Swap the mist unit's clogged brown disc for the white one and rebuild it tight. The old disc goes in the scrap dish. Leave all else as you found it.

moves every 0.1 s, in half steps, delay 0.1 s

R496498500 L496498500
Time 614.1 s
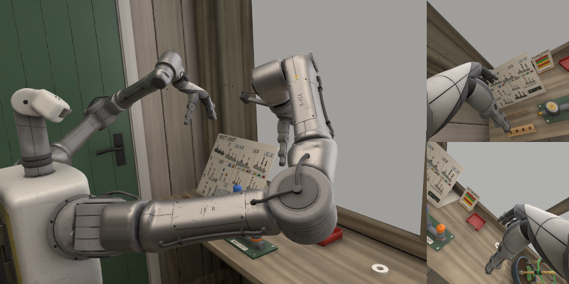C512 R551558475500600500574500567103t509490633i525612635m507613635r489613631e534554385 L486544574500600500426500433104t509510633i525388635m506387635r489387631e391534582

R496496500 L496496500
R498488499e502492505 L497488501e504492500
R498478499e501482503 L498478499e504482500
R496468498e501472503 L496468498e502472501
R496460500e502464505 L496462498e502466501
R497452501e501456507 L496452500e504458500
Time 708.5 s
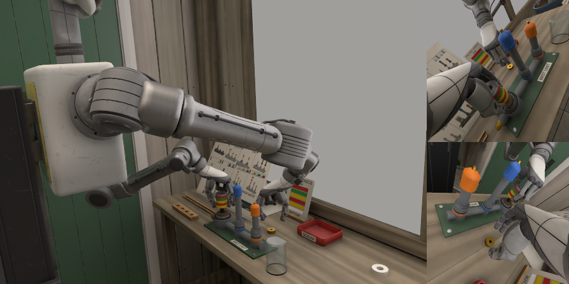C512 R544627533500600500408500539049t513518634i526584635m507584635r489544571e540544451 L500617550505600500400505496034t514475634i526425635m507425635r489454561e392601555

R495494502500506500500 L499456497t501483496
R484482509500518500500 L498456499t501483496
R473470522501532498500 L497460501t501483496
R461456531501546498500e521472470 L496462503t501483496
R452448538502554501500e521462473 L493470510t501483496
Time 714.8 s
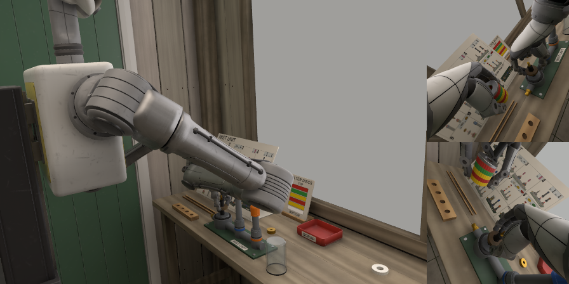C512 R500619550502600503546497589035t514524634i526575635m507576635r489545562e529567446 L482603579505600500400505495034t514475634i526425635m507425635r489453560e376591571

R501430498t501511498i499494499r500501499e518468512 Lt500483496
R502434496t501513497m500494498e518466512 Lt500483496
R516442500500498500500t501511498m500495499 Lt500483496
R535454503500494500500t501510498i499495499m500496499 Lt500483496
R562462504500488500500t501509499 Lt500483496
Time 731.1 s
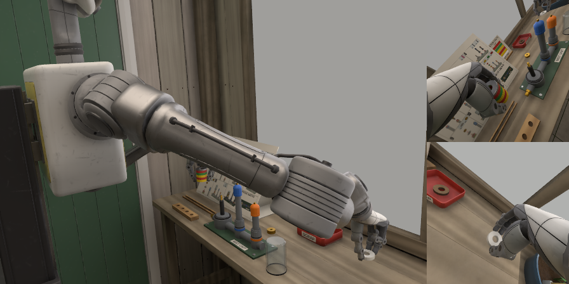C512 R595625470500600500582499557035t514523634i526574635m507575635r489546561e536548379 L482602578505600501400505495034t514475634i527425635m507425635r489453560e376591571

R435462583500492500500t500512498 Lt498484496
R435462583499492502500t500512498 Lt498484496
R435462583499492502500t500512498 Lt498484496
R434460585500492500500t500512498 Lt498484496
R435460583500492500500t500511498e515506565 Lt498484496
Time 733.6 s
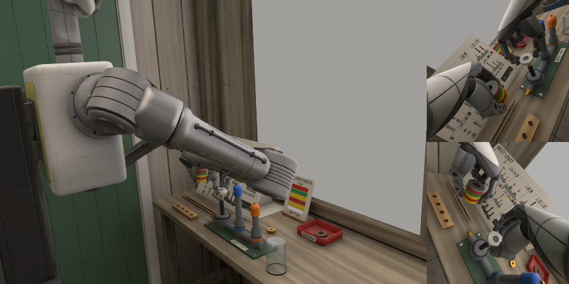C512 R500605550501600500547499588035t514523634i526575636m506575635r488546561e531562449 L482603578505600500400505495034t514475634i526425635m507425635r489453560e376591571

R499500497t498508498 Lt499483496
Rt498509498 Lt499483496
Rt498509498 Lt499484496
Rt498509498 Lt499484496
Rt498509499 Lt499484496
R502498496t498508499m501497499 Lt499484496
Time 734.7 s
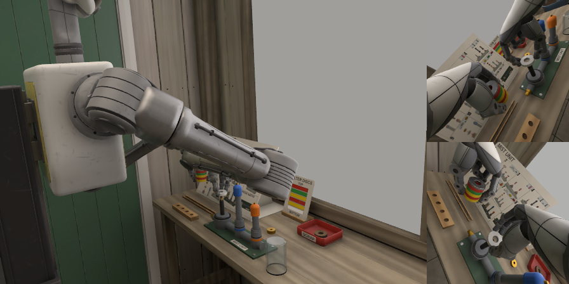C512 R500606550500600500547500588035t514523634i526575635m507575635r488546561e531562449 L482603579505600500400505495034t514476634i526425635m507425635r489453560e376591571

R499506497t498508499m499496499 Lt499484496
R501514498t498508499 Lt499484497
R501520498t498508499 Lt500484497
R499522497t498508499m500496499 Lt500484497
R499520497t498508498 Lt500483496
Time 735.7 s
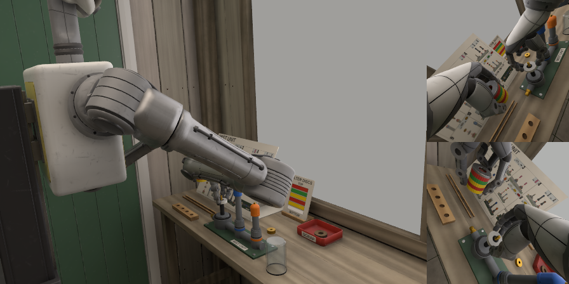C512 R500615550500600500547500588035t514523634i526575635m507574635r488546561e529566448 L482603578505600500400505495034t514476634i526425635m507425635r489453560e376591571

R499540497t498509498 Lt500484496
R499534497t497509498e494510499 Lt500484496
R499524497t497509498 Lt500484496
R499516497t497508499 Lt500484496
R499508497t497509499 Lt500484496
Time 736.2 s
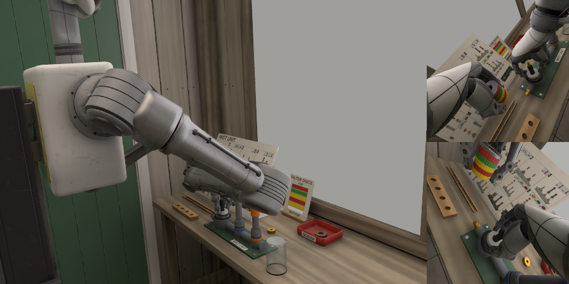C512 R500625550500600500547500588035t514523634i525575635m507574635r488546561e526570447 L482603578505600500400505495034t514476634i526425635m507425635r489453560e376591571

Rt497509498 Lt500484497
Rt497509498 Lt500484497
Rt497509498 Lt500484497
Rt497508498 Lt500483496
Rt497507499i500497500m500497499 Lt500483496
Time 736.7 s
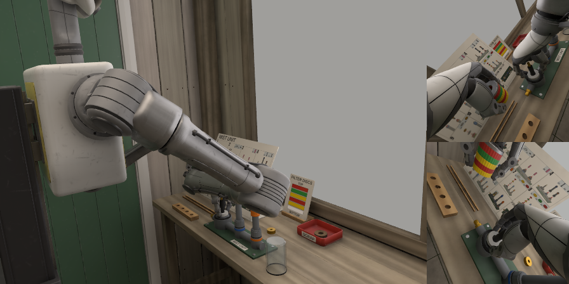C512 R500626550500600500547500588035t514523634i525575635m507574635r488546561e526570447 L482603579505600500400505495034t514476634i526425635m507425635r489453560e376591571

Rt499503500i500499500m500499500 Lt500483496
Rt500500501i500501500m500501500 Lt500484496
Rt500499500 Lt500484496
Ri500501500m500501500 Lt500484496
Rt500499499i500501500m500501500 Lt500484496
Rt500498500i500503500m500503500 Lt500484496
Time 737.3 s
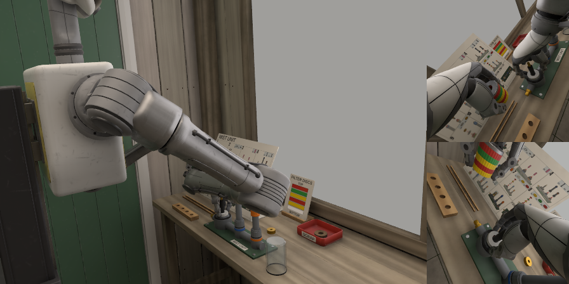C512 R500626550500600500547500588038t514521634i526576635m507576635r488546561e526570447 L482603579505600500400505495034t514476634i526425635m507425635r489453560e376591571

Rt499496500i500506500m500506500r500499502 Lt500484496
Rt500497500m500506500r500499505 Lt500484496
Rt500499500r501497507 Lt500484496
Rr501498507 Lt500484497
Rt500501500i500501500r500499505 Lt500484497
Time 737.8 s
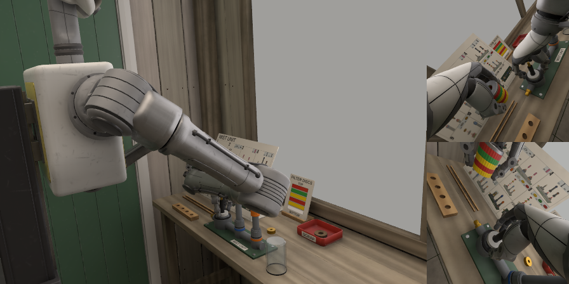C512 R500626550500600500547500588048t513518634i526582635m507582635r489545565e526570447 L482603579505600500400505495034t514476634i526425635m507425635r489453560e376591571

Rr500500503 Lt500484497
Rr500500502 Lt500483496
Lt500483496
R499496497 Lt500483496
R499482497 Lt500483496
R499462497m500501500 Lt500483496
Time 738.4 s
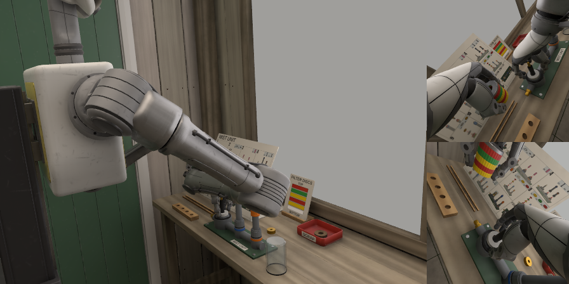C512 R500626550500600500547500588047t513519634i526583635m507583635r489543571e526570447 L482603579505600500400505495034t514476634i526425635m507425635r489453560e376591571

R499444497 Lt500483496
R499432497t500499500i500501500 Lt500483496
R499426497e524460515 Lt500483496
R501428498498498499500e524458515 Lt500483496
R509442505498490499500e522460510 Lt500483496
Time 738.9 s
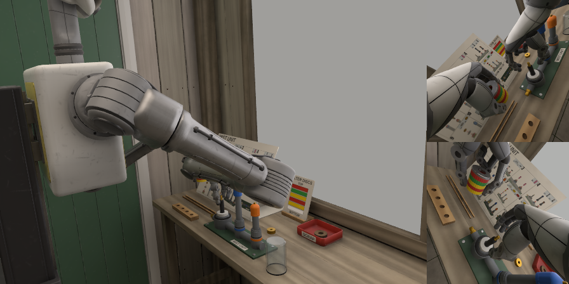C512 R500611550500600501547499588049t513518634i526583635m507584635r489543571e530564448 L482603578505600500400505495034t514476634i526425635m507425635r489453560e376591571

R520462513500480500500t500501500i500499500m500499500e525460504 Lt500483496
R534478521499462502500 L505498487t500483496
R548488524499446502500 L514498474t500483496
R557498517500440500500 L523498462t500483496
R557508504502438501500t500501500i500499500m500499500 L525498457t500483496
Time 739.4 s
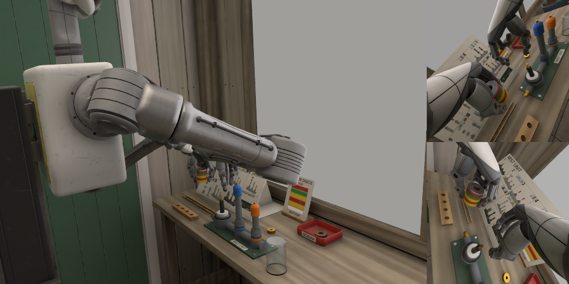C512 R507602555500600499521501598047t513519634i526583635m507583635r489543571e538552448 L484603576505600500400505495034t514476634i526425635m507425635r489453560e378592570

R555518486502436501500 L525500454t500483496
R554526475501436503500 L527500453t500483496
R556536464501436503500t500501500 L527498453t500483496
R556540455502438501500i500499500m500499500 L527500453t500483496e538514475
R556544451500438500500t500504500i500498500m500498500 L526500455t500483496e537514474
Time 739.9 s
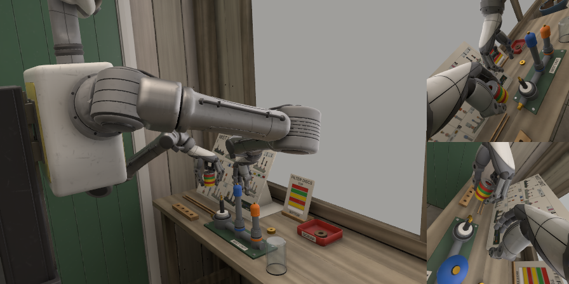C512 R522609551500600499463501593046t513520634i526582635m507582635r489543571e546534445 L491603565505600501400505495034t514476634i526425635m507425635r489453560e387595566

R554548450500436500500t500501500i500499500m500499500 L527498453t500483496
R552548451499436502500t500503500i500499500m500499500 L526500455t500483496
R552548453499438502500t500500499 L525500457t501483496
R546542461497444501500t500500499 L519502465t501483496
R534536471497454501500t500499500 L512506474t501483496
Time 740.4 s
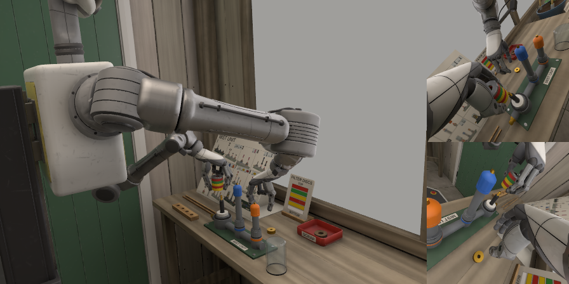C512 R537621539501600501419500558041t514522634i526580635m507580635r489543571e544538447 L498604553505600501400505495034t514476634i526425635m507425635r489453560e396598560

R521528482498472499500 L506512485t501483496
R508526489498488499500 L501514494t501483496
R501518494 Lt501483496
L499502497t501483496
Lt501483496
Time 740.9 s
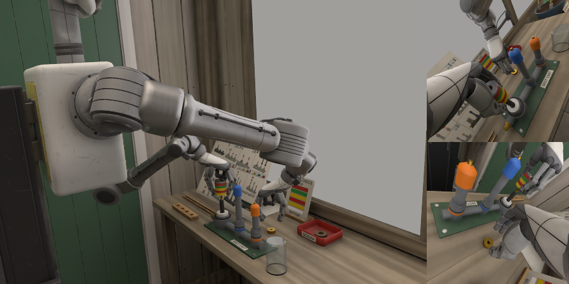C512 R542629535500600500408500538042t514521634i526580635m507580635r489543571e539544454 L500607550505600500400505495034t514475634i526425635m507425635r489453560e397599557

Lt501483496
Lt501483496
Lt501483496
Lt501483496
R498498499 Lt501483496
Lt501483496
Lt501483496
R496498498 Lt501483496
Lt501483496
L498500499t501483496
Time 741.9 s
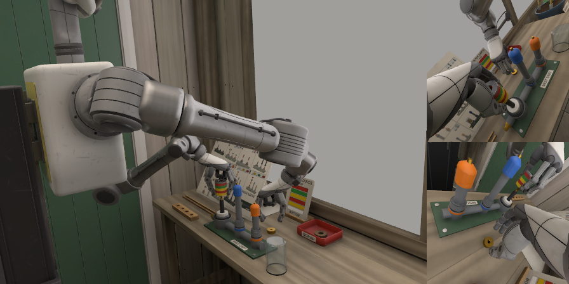C512 R542629535500600500408500538042t514521634i526580635m507580635r489543571e539544454 L501607550505600500400505495034t514475634i526425635m507425635r489453560e397599557

L498506499t501483496
L497510501t501483496
L498514499t501483496
L498516499t501483496
L499516497t501483496
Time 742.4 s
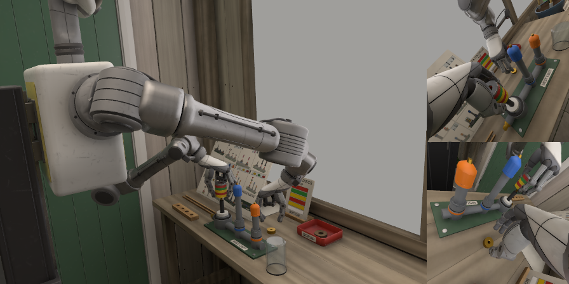C512 R542629535500600500408500538042t514521634i526580635m507580635r489543571e539544454 L500609550505600500400505495034t514475634i526425635m507425635r489453560e396600557

L498512499t501483496
L498508499t501483496
L498506499t501483496
L499506497t501483496
L499504497t501483496
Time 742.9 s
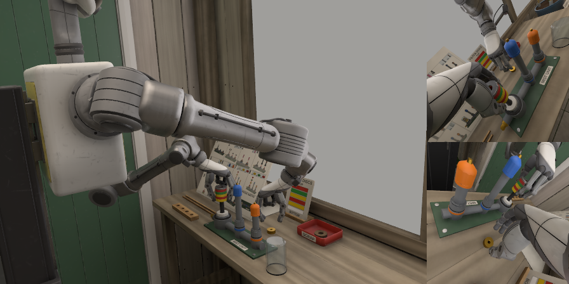C512 R542629535500600500408500538042t514521634i526580635m507580635r489543571e539544454 L500613550505600500400505495034t514475634i526425635m507425635r489453560e394600556

Lt501483496
Lt501483496
Lt501483496
Lt501483496
L498500499t501483496
L498504499t501483496
L499510497t501483496
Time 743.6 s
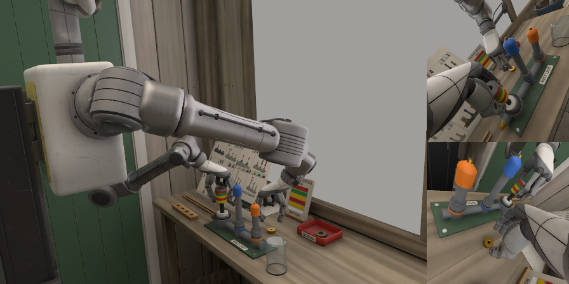C512 R542629535500600500408500538042t514521634i526580635m507580635r489543571e539544454 L500614550505600500400505495034t514475634i526425635m507425635r489453560e393600555

L499514497t501483496
L498516499t501483496
L498518499t501483496
L499518497t501483496
L499518497t501483496
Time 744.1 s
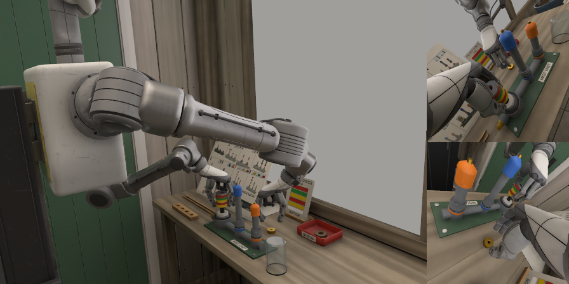C512 R542629535500600500408500538042t514521634i526580635m507580635r489543571e539544454 L500619550505600500400505495034t514475634i526425635m507425635r489453560e392601554

L499518497t501483496
L498518499t501483496
L498516499t501483496
L499512497t501483496
L499508497t501483496
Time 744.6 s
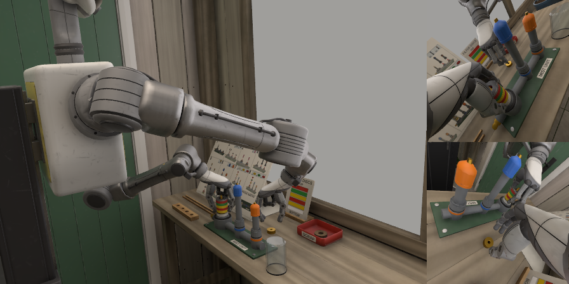C512 R542629535500600500408500538042t514521634i526580635m507580635r489543571e539544454 L500624550505600500400505495034t514475634i526425635m507425635r489453560e390602553

Lt501483496
Lt501483496
Lt501483496
Lt501483496
Lt501490498i499505499m500504499
Lt500498500i500501500m500501500
Lt500501500i500499500m500499500
hold
Lt500501500i500499500m500499500
Li500499500m500499500
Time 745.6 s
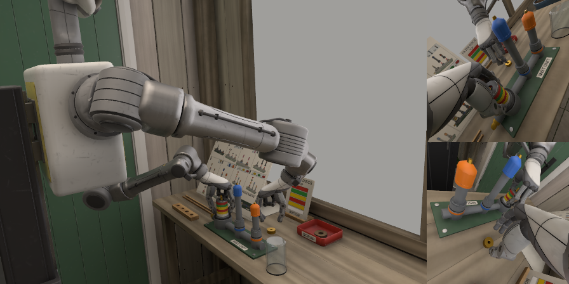C512 R542629535500600500408500538042t514521634i526580635m507580635r489543571e539544454 L501624550505600500400505495038t514478634i526423635m507424636r489453560e390602552

Lt499503500i500496500m500495500
Lt499507500i500492500m500491500r500502504
Lt499506500m500493500r500501505
Lt500503500r500501506
Lr500501506
Lr500501505
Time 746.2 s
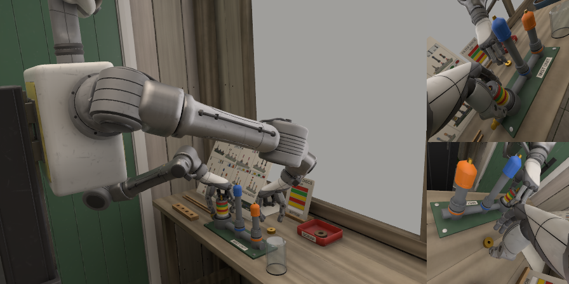C512 R542629535500600500408500538042t514521634i526580635m507580635r489543571e539544454 L501624550505600500400505495052t513484634i526416635m507416636r489454566e390602552

L498492499r500502504
L498474499
L498454499
L499440497r500500501
L499432497
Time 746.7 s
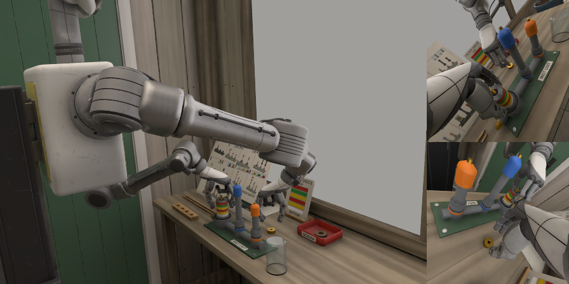C512 R542629535500600500408500538042t514521634i526580635m507580635r489543571e539544454 L500618550505600500400505495052t513484634i526415635m507416636r489457571e391601554

L498432499
L494440506m500499500
L484456517
L471468532t500501500i500499500m500498500
L455478551
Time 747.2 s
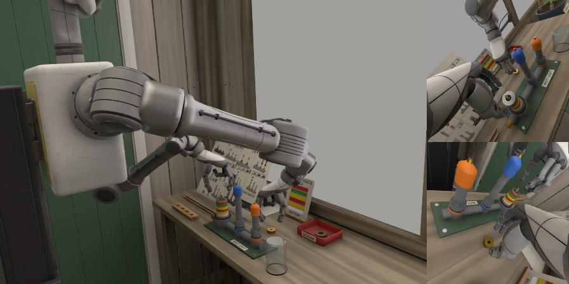C512 R542629535500600500408500538042t514521634i526580635m507580635r489543571e539544454 L498603553505600501400505495052t513484634i526415635m507415636r489456571e396599559

R498502499 L444484563t500502500i500498500m500498500
R496518498 L441484568
R495532497 L441484568t500502500i500497500m500498500
R496536498 L441484568e441476530
R498534499 L447484560t500502500e449478523
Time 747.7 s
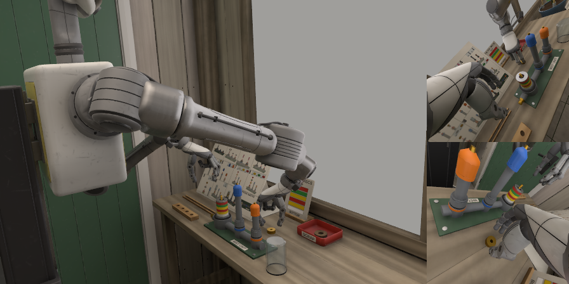C512 R542634535500600500408500538042t514521634i526580635m507580635r489543571e537547456 L483599570505600500400505496057t513486634i526413635m507412636r489456571e381593568

R496526498 L460488544500500500500
R497516496 L474492527
L487496511
R500500496
hold
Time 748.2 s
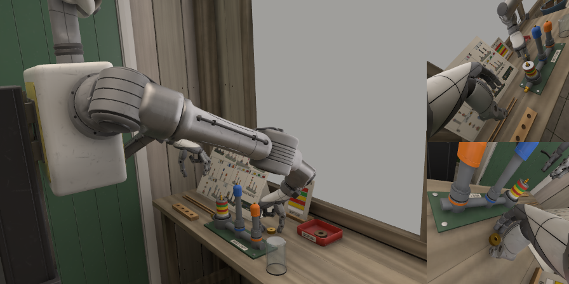C512 R542639535500600500408500538042t514521634i526580635m507580635r489543571e534550458 L476597579506600500400506496059t512487634i526412635m507412636r489456571e371589572

hold
Rt500503500i500497500m500497500
Rt501506500i500493500m500494500
Rt501509500i500490500m500491500
Rm500496500
Rt500506499i499497499m500497499
Rt501512497i499494498m500494498r500500497
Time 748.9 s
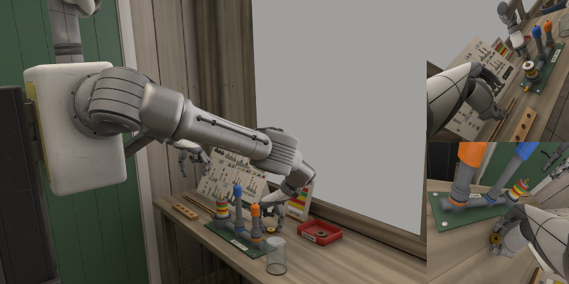C512 R542639535500600500408500538027t515529634i526572636m507572635r489543571e534550458 L476597579505600500400505496059t512487634i526412635m507412636r489456571e371589572

Rt501517495i499492498m500491497
Rt501515496r500500497
Rt501514496r500500497
Rt501514496r500500497
Rt501515496r500500497
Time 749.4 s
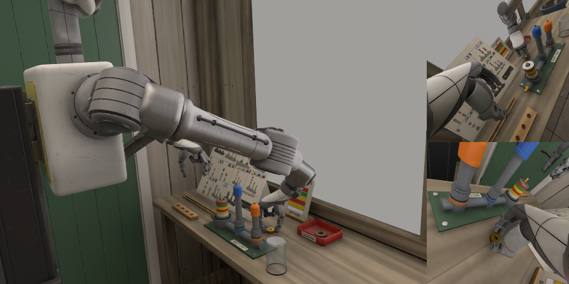C512 R542639535500600500408500538022t516532633i526570635m507570634r489543567e534550458 L476597579505600500400505496059t512487634i526412635m507412636r489456571e371589572

Rt501515496r500501497
Rt501515496r500501497
R499494497t501515496r500501497
R499484497t501514496
R498470499t501514496r500501498
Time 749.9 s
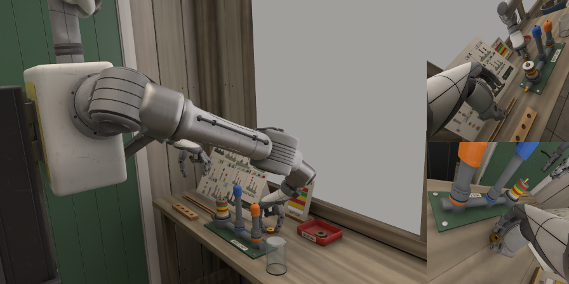C512 R542639535500600500408500538022t516532634i526570635m507570634r489545562e534550458 L476597579505600500400505496059t512487634i526412635m507412636r489456571e371589572

R496454498t501514496e518472492
R489444503500492500500t501514496r500502499e515466501
R473442517500476500500t501514496e499470531
R455440528500458500500t500514496e484472555
R439434533499444502500t500514496e473468572
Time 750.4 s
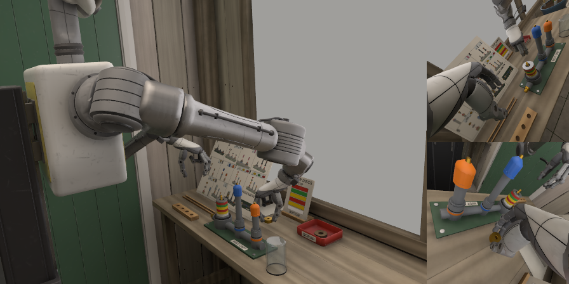C512 R539628537501600500405501531022t516532634i526570635m507570635r489547560e538543457 L476597579505600500400505496059t512487634i526412635m507412636r489456571e371589572

R430430533499438502500t500514496e468464576
R424428527498438499500t500514496
R422430522498438499500t500514496
R421434516499436502500t500514496
R420446514499436502500t500514496
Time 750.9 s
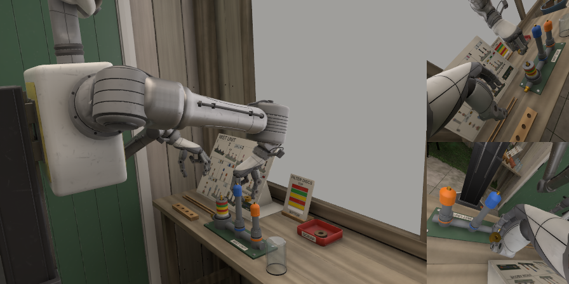C512 R521610546501600500403501477022t516532634i526570635m507570635r489547560e532534473 L476597579505600500400505496059t512487634i526412635m507412636r489456571e371589572

R420462514498438499500t500514496e452476563
R428480511498444499500t500514496e450484559
R443500508497454501500t500514496e449496552
R460514506499468502500t500514496e458510536
R478518502500486500500t500514496
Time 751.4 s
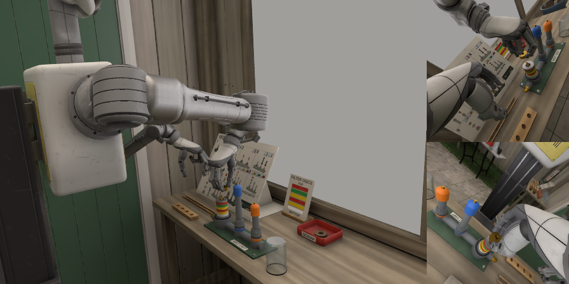C512 R503602550500600500428500431022t516532634i526570635m507570635r489547560e522529487 L476597579505600500400505496059t512487634i526412635m507412636r489456571e372589572

R492516498t500514496
R497508496500500500500t500514496
Rt500514496
Rt500514496
Rt500514496 L499498497
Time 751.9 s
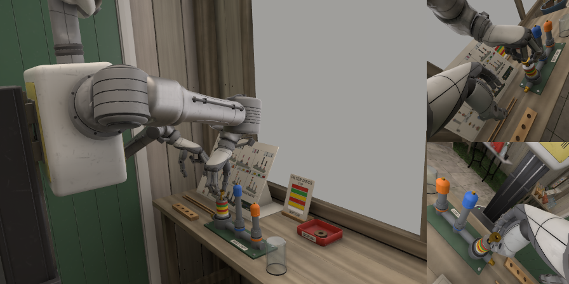C512 R500606550500600500432500426022t516532634i526570635m507570635r489547560e518531489 L476597579505600500400505496059t512487634i526412635m507412636r489456571e372589572

R502498496t500514496
R504504497t500514496
R504508497t500514496
R500510496t500514496
R497510496t500514496
R499512497t500514496
